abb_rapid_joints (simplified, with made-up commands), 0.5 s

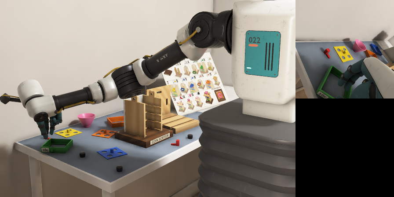R joints 7 57 67 20 -109 122, 221 -723 79, -13 -8 -99, -82 -55 15, 17, tips 15 31 124, 24 63 125, 6 62 125, -10 40 66, -22 39 60. Torso joints 343. Base. Camera 922 359 516, -73 -63 -24, -65 76 -1
MoveAbsJ [7.1,57.5,66.5,20.2,-109.2,122.1], v10, fine, tool0;
g_MoveTo 16.8;
Set_thumb [14.7,30.8,124.3];
Set_index [24.1,62.7,125.3];
Set_middle [6.2,62.4,125.1];
Set_ring [-9.9,40.1,66.0];
Set_little [-21.6,38.9,59.6];
Set_torso [342.8];
Set_base [0.0,0.0,0.0];

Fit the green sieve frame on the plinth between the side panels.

MoveAbsJ [6.9,57.4,66.3,20.3,-108.9,122.2], v10, fine, tool0;
g_MoveTo 16.9;
Set_thumb [14.6,30.7,124.5];
Set_index [24.1,62.8,125.4];
Set_middle [6.1,62.6,125.2];
Set_ring [-9.9,40.1,66.1];
Set_little [-20.7,38.9,59.4];
Set_base [0.6,0.0,0.0];
